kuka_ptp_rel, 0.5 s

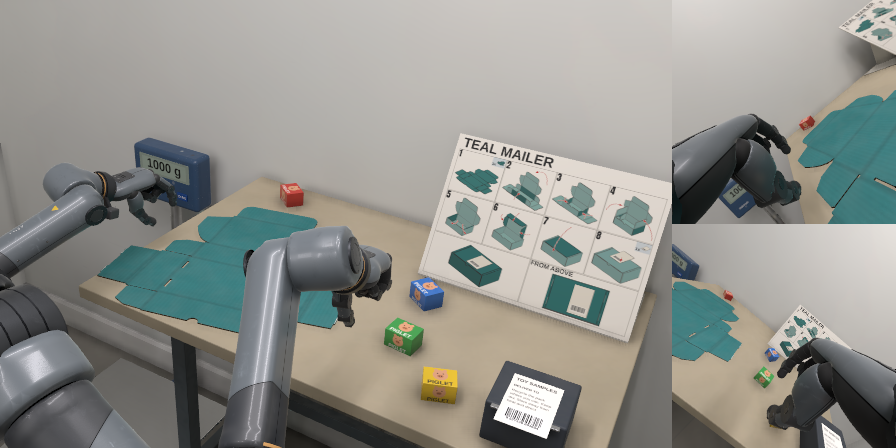R joints -10 58 20 133 51 -68 22, 513 -387 200, 26 2 -97, 96 6 26, 25, tips 17 18 124, 26 74 125, 6 44 75, -13 40 67. L joints 23 13 -11 92 5 -43 15, 730 188 90, 51 -8 -85, -85 13 -52, 25, tips 17 -18 124, 26 -74 125, 6 -44 75, -13 -40 67. Torso joints 624. Base. Camera -275 -765 801, 78 41 -48, 49 -87 5

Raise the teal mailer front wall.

R: PTP_REL {A1 16.92, A2 -7.59, A3 -24.70, A4 -13.25, A5 -21.93, A6 13.29, A7 6.41}
R: GRIP(21.2)
R: SET_thumb({thumb_x 0.1, thumb_y -0.1, thumb_z -0.2})
R: SET_index({index_x -0.2, index_y -0.1, index_z 0.0})
R: SET_middle({middle_x 0.0, middle_y 0.0, middle_z -0.9})
R: SET_ring({ring_x 0.1, ring_y 1.1, ring_z -1.3})
L: PTP_REL {A1 0.21, A2 -0.41, A3 -0.05, A4 -3.45, A5 -0.14, A6 3.16, A7 -0.28}
L: GRIP(17.4)
L: SET_thumb({thumb_x 0.0, thumb_y 1.1, thumb_z -0.2})
L: SET_index({index_x -0.5, index_y -0.4, index_z -0.3})
L: SET_middle({middle_x 0.0, middle_y 0.1, middle_z 0.1})
L: SET_ring({ring_x -0.1, ring_y -1.0, ring_z -0.3})
